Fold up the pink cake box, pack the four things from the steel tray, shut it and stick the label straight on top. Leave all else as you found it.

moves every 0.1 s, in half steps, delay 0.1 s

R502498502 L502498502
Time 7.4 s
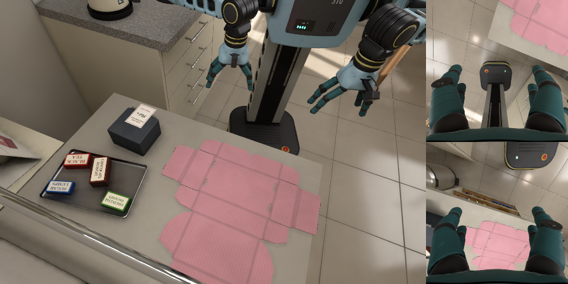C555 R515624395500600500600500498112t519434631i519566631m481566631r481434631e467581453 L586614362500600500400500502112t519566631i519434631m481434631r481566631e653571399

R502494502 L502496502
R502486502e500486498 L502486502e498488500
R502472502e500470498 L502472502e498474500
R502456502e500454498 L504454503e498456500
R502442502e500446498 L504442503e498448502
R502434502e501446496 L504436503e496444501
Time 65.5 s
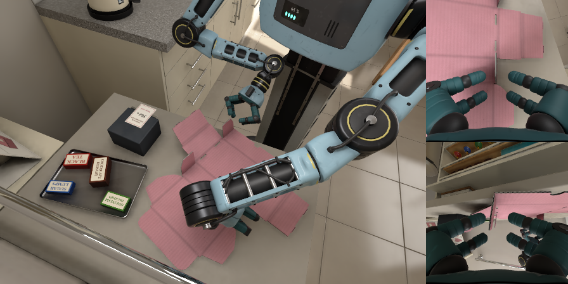C555 R522655380447560440575500433030t519477609i519523609m481523609r481477609e481609440 L519652303543586527574484434029t519523609i519477609m481477609r481523609e564579313

L504500503
R502498502
hold
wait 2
R491512494495500495500t500505500i500495500m500495500r500505500 L513516507502500502500t500495500i500505500m500505500r500495500
R478522486488500487500 L524534513504500503500
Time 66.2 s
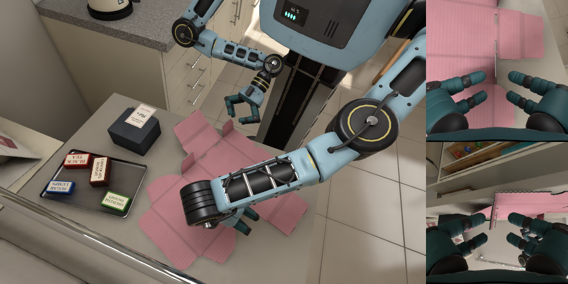C555 R522655380447560440575500433030t519477609i519523609m481523609r481477609e481609440 L519652303543586527574484434029t519523609i519477609m481477609r481523609e564579313

R469530480483500482500t500505500i500495500m500495500r500505500 L531548516505500505500t500495500m500505500r500495500
R469530480483500480500t500505500i500495500m500495500r500505500 L531548518t500495500i500505500m500505500r500495500
R480520486489500486500t500505500i500495500m500495500r500505500 L522534512503500505500t500495500i500505500m500505500r500495500
Rt500505500i500495500m500495500r500505500 Lt500495500m500505500r500495500
Rt500505500i500495500m500495500r500505500 Lt500495500i500505500m500505500r500495500
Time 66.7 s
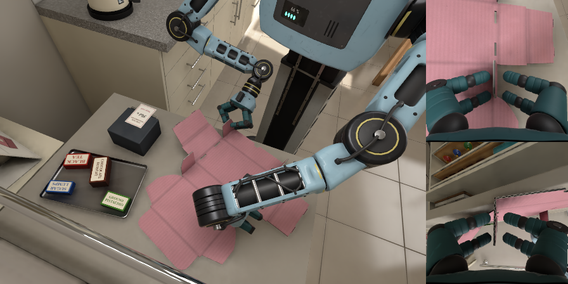C555 R517660376453560435574486434015t519485609i519516609m481516609r481484609e477605443 L524661306541587529574487434015t519515609i519484609m481484609r481516609e570584310

R500500500t500505500i500495500m500495500r500505500 Lt500495500i500504500m500505500r500495500
Rt500505500i500495500m500495500r500505500 Lt500495500i500504500m500505500r500495500
Rt500505500i500495500m500495500r500505500 Lt500495500i500505500m500505500r500495500
Rt500505500i500495500m500495500r500505500 Lt500495500m500505500r500495500
Rt500501499i500499499m500499499r500501499 Lt500500501i500505500m500500499r500496500
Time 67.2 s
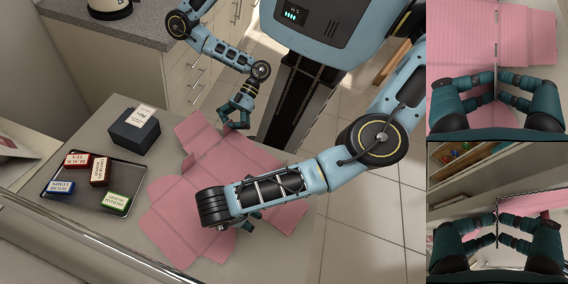C555 R516660376454560435573484434001t519492609i519509609m481509609r481491609e476605443 L524661306540587529574488434002t519508609i519490609m481491609r481509609e571584310

Rt500505495i500492493m500492493r500507493 Lt500496496i500507495m500507494r500493494
R502500500500500498500t500509490i500485485m500486486r500514486 L504500501498500502500t500491491i500514487m500514487r500486487
R498496498510500490500t500512488i500481481m500482482r500518482 L505498503494500511500t500487487i500518481m500519481r500482480
R495492495522500480500t500511490i500482483m500483484r500517484 L509492504487500524500t500488489i500516484m500518483r500484483e567492448
R494488491532500474500t500511491i500483484m500484485r500516485 L511488504485500534500t500489491
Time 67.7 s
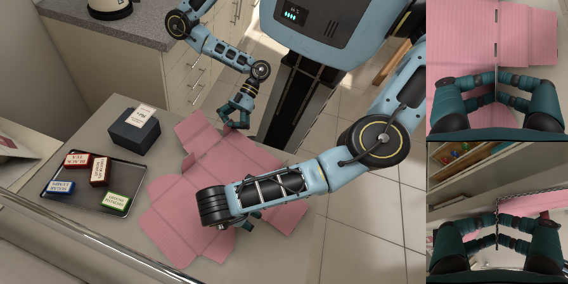C555 R516660376455561435573484434000t519494607i519507608m481506607r481494607e476604443 L525661306539588528574488434000t519505607i519493607m481493608r481505608e572584309

R492488488534500470500m500484486r500516486 L515488507482502537500i500515486r500484484
R492490488535500468500 L515488507482502537500m500517484
R490490490535500468500e466468487 L515490509482504537500
R490492488535500466500e467468481 L514490511482504537500
R488494487535500466500 L514492511482506537500
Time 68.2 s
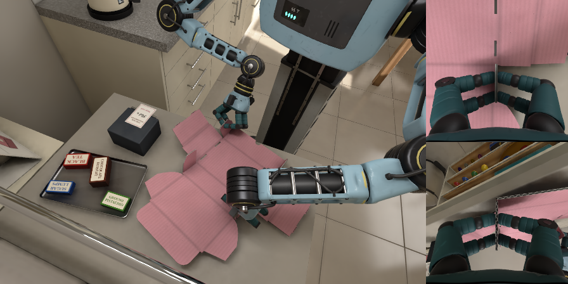C555 R514659374470583453570486430000t519494608i519506608m481506607r481494607e470598443 L526659306516597516575498434000t519505607i519493607m481493608r481505608e591582298

R489494486535500466500 L514492511482506537500
R489496486537500467500 L514494511480508537500
R489496486537500467500 L514494511480508537500
R489498486537500467500 L514496511480510537500
R489498486535502468500 L514496511480510537500
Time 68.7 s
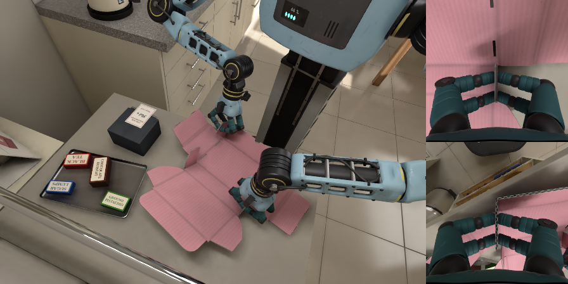C555 R512658372491597476567488427000t519494608i519506608m481506607r481494607e464593438 L529658308490600502571508430000t519505607i519493607m481493608r481506608e606581295

R489500486535502468500 L514498511479510535500
R487502485535502468500 L514498511477510532500
R487504485537500467500 L514500513474508529500
R487506485537500467500 L512500513472504529500
R489506486537500467500 L511502514470502529500t500490492r500483482
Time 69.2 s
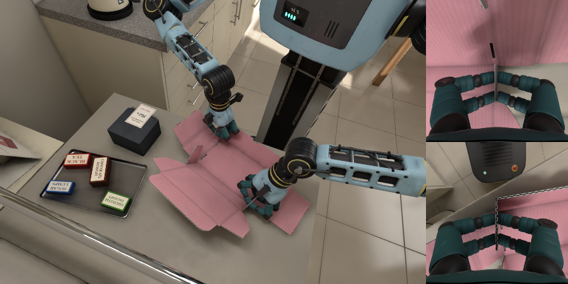C555 R510659370514599502565492424000t519494608i519506608m481506607r481494607e463590432 L531658309467594488563513424000t519505607i519493607m481493608r481506608e619582296

R489508486537502469500 L512502513470502527500
R488508487537502469500 L511504514470502527500
R490510488537502469500 L511504514470502527500
R490510490534502470500 L509504514471500525500e519522518
R493508493525502478500 L508504510478500518500
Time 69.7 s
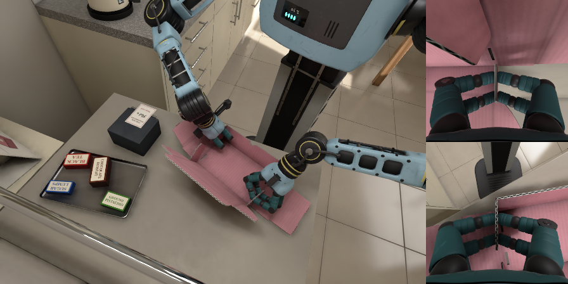C555 R508660367537589527564497423000t519494608i519506608m481506607r481494607e465592423 L533658311449581471561509421000t519505607i519493607m481493608r481506608e626585300

hold
hold
hold
hold
Lt500495497i500508494m500510492r500490491
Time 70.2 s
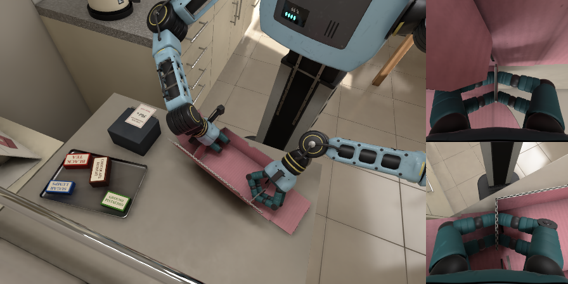C555 R508661366545582536563499422000t519494608i519506608m481506607r481494607e468594419 L533658312443574464560507421000t519505607i519493607m481493608r481506608e628587301

R500500500 L499500504t500500499i500500499m500499500r500499500
Lt500502500i500498500m500498500r500502500
Lt500504500i500497500m500496500r500504500
L502500500t500508501i500494500m500493500r500507498
Lt500509502i500493501r500506498
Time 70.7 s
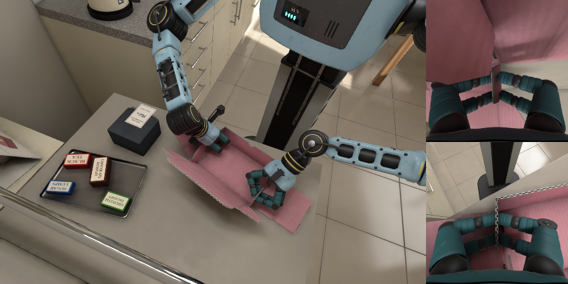C555 R508661366545582536563499422000t519494608i519506608m481506607r481494607e468594418 L533658313443574464560507420003t519508607i519489608m481491608r481511610e628587301

Lt500506501i500493501r500505498
Lt500502501i500498501r500502500
Li500501501
Lr500499501
L511486508m500499500
L526464522502500500500
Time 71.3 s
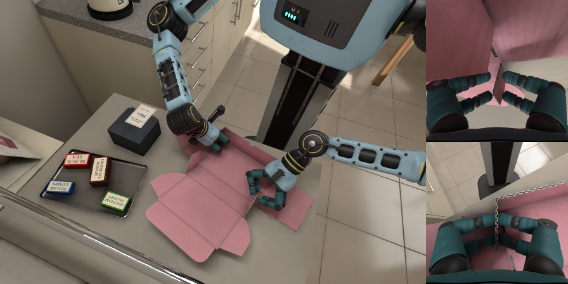C555 R508661366545582536563499422000t519494608i519506608m481506607r481494607e468594418 L534658312443574463560507420015t519515609i519484609m481485609r481516609e628587301

L536450534511500498500t500501500
L531454539522500492500
Rt500511490i500483483m500484487r500516487 L517468538533500488500
L505480538540500485500
L499486538542500486500
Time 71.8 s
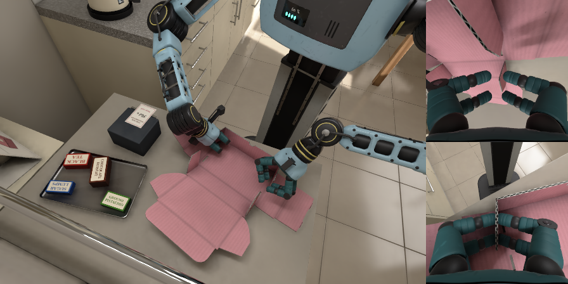C555 R508661366545582536563500422000t519494608i519506608m481506607r481494607e468594418 L539650319447580473561514422015t519516609i519485609m481484609r481516609e632583300

L499488538542500486500
L499488536542500486500
L499488536542502486500
L498492530535502489500
L498494520522500492500
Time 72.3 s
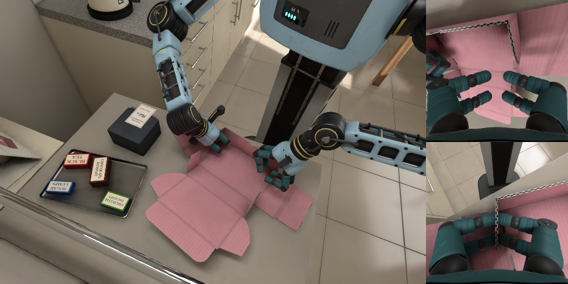C555 R508661366545582536563500422000t519494607i519506608m481506607r481494607e468594418 L539648327455589499563531429015t519516609i519485609m481484609r481516609e631579298

hold
hold
hold
L509508506500494500500t500495500i500505500m500505500r500495500
R502500502 L514516511500488502500
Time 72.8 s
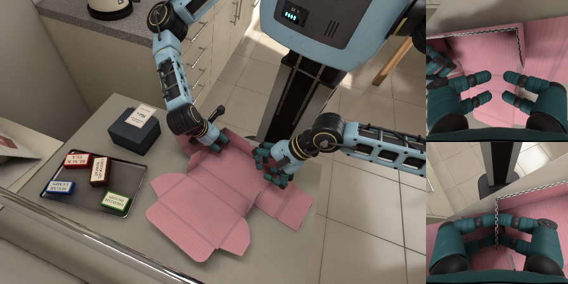C555 R508661366545582536563500422000t519494607i519506608m481506607r481494607e468594418 L539648329458590506564534431015t519516609i519485609m481484609r481515609e630578297

L518522512500486500500t500495500i500505500r500495500
L514524511500488500500t500495500i500505500m500505500r500495500
L509520506t500495500i500505500m500505500r500495500
L503518505t500495500i500505500m500505500r500495500
L502514502t500496500i500504500m500505500r500495500
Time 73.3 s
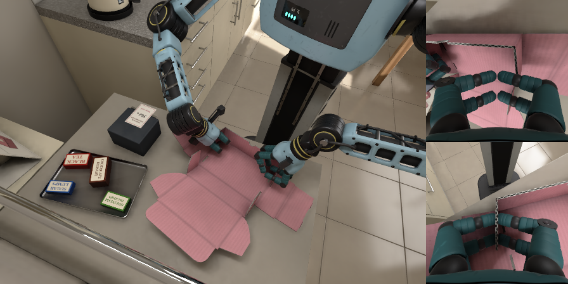C555 R508661366545582536563500422000t519494607i519506608m481506607r481494607e468594418 L541652331457590502569534436000t519507609i519492609m481492609r481508609e631581299

L502514502t500497498i500505496m500505497r500495496
Lt500499499i500504497m500503498r500497497
hold
Lt500501501i500503498r500498498
hold
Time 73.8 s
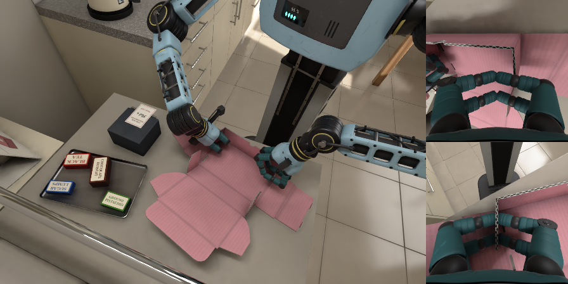C555 R508661366545582536563500422000t519494607i519506608m481506607r481494607e468594418 L541653331458591502569534436000t519505606i519493609m481494609r481506609e631581299

Lm500502499
Li500502499
Rt500508494i500488490m500489492r500511492 Lt500501502
Rt500502498i500497497m500497498r500503498 Lm500501499
Rt500498500i500502500m500502500r500498500 Li500502499
R500498500t500496500i500503500m500503500r500496500
Rt500494500i500506500m500506500r500494500 Lt500502502i500501499
Rt500486500i500516500m500516500r500484500
